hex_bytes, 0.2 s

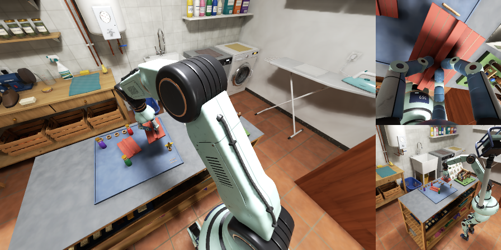R -188 503 455, 16 98 10, 89 -19 42, 13, tips 0 -18 146, 10 8 144, -10 8 144. Base. Camera 684, 0 73 69, 100 0 0

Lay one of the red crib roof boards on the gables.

7D8AA58227877FC803FF0800800800800800800800800800800800800
